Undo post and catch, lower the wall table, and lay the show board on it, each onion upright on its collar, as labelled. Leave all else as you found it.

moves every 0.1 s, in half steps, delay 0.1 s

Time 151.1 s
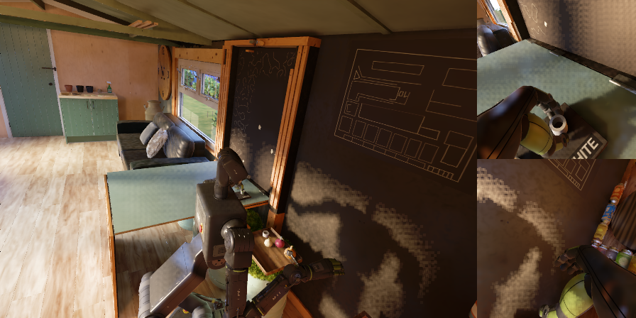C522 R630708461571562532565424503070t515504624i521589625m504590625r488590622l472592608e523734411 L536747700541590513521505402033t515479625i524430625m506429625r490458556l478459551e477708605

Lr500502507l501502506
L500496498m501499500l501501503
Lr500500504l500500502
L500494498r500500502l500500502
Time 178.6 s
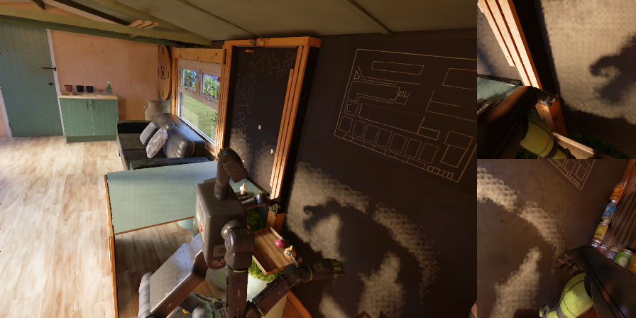C522 R630708460571562532565424503070t515504624i521589625m504590625r488590622l472592608e523734411 L596732601549587502469519407095t515508624i524398626m506398626r490460566l479461560e495729579

L547560425500514498500e517516460
L542568432500512498500e513514462
L537574439500510500500
L533580447500510500500
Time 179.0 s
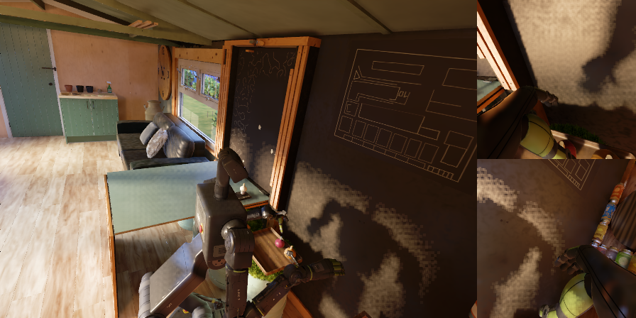C522 R630708460571562532565424503070t515504624i521589625m504590625r488590622l472592608e523734411 L606747586549587498461520410095t515508624i524398626m506398626r490460566l479461560e499733570

L530580452500508498500
L526574456500508498500
L518554465e509502483
L512534478498504500500e508496501
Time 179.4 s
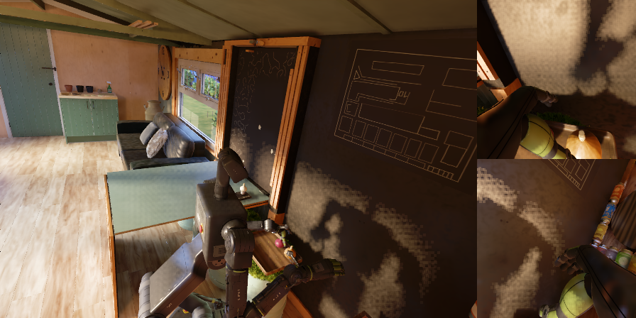C522 R630708460571562532565424502070t515504624i521589625m504590625r488590622l472592608e523734411 L613763576549587495456520412095t515508624i524398626m506398626r490460566l479461560e501734564

L505514493e505496507
Le501498504
hold
hold
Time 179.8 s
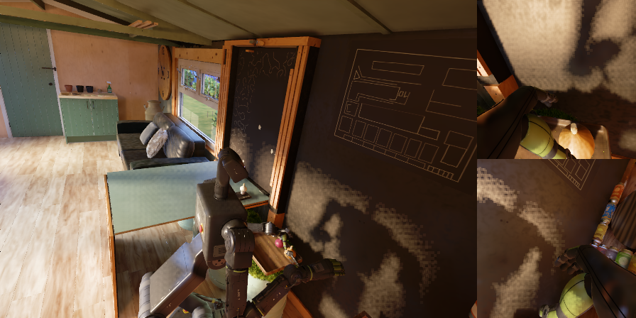C522 R630708460571562532565424503070t515504624i521589625m504590625r488590622l472592608e523734411 L613765575549587494455520413095t515508624i524398626m506398626r490460566l479461560e501734565

hold
hold
L498498502
L497498504
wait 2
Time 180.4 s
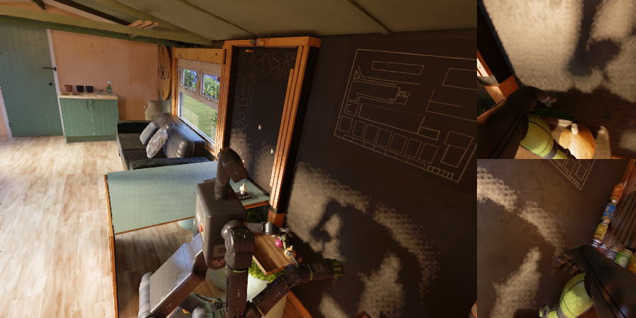C522 R630708460571562532565424502070t515504624i521589625m504590625r488590622l472592608e523734411 L613765576549587494455520413095t515508624i524398626m506398626r490460566l479461560e501734565

hold
L502508498
L507520493
L515534486e515496505
L517548485e521494506
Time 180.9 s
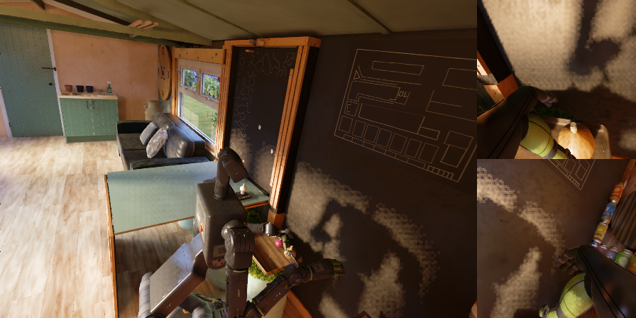C522 R630708460571562532565424502070t515504624i521589625m504590625r488590622l472592608e523734411 L614768574549587494455519413095t515508624i524398626m506398626r490460566l479461560e503733565

L514550490502500498500e517496493
L512544490
L507538493
L505530495
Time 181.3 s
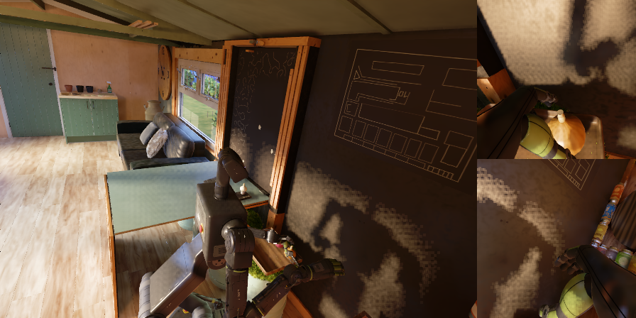C522 R630708460571562532565424503070t515504624i521589625m504590625r488590622l472592608e523734411 L618779572550586495456521413095t515508624i524398626m506398626r490460566l479461560e507733562

L502520498
L502512498
L500504500
hold
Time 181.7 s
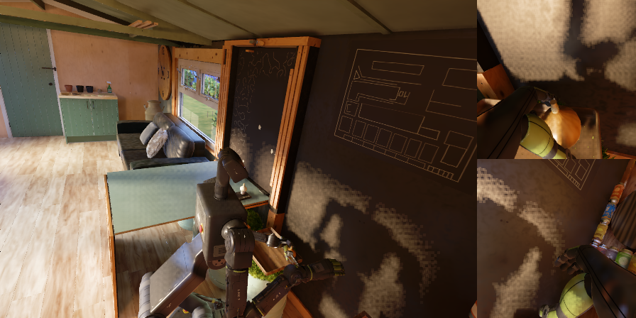C522 R630708460571562532565424503070t515504624i521589625m504590625r488590622l472592608e523734411 L619783572550586495456521413095t515508624i524398626m506398626r490460566l479461560e508733561

Lt500494500i500503500m500504500
hold
Li500503500m500504500
Lt500496500i500503500m500504500
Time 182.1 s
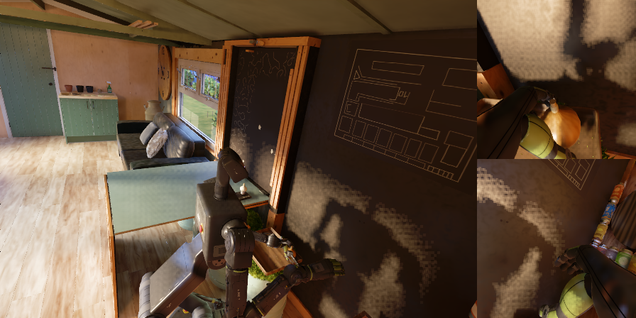C522 R630708460571562532565424502070t515504624i521589625m504590625r488590622l472592608e523734411 L619783572550586495456521413086t515503624i524401626m506401626r490460566l479461560e508733561

Lt500495500i500504500m500504500
Lt500494500m500505500
Lt500495500i500503500m500505500
Lt500495500i500503500m500505500
Lt500495500i500503500m500505500
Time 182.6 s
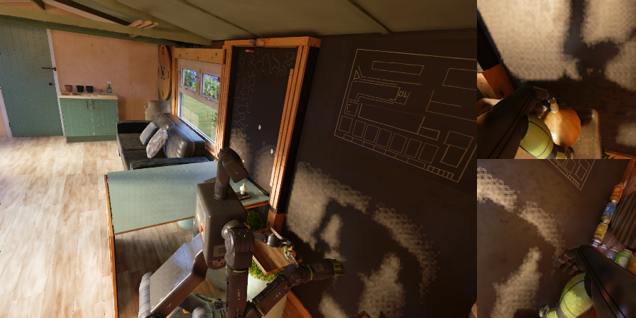C522 R630708460571562532565424502070t515504624i521589625m504590625r488590622l472592608e523734411 L619783572550586495456521413072t515496624i524408626m506409626r490460566l479461560e508733561

Lt500500501i500503500m500501500
Li500503500
Li500503500
Lt500502500i500503500
Lt500499500i500499500m500502500
Lt501493500i500502500m500504499r500500498l500499498
Lt501487500i500505500m500506499r500500497l501500497
Ll501500497
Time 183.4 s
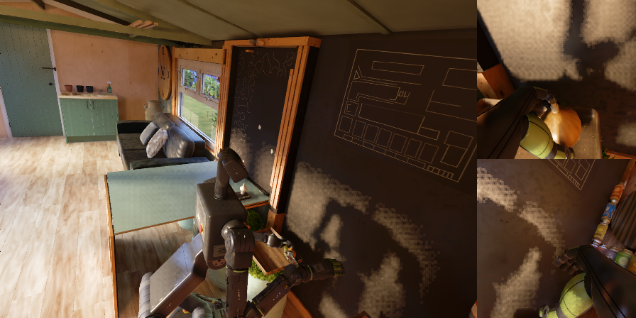C522 R630708460571562532565424502070t515504624i521589625m504590625r488590622l472592608e523734411 L619783572550586495456521413070t515496625i524411626m506410625r490460564l479461558e508733561

Lt500488500i499506500m500507500r500500497l501500497
Lm500508500r500500497
Ll500500498
Lr500500497l500500498
hold
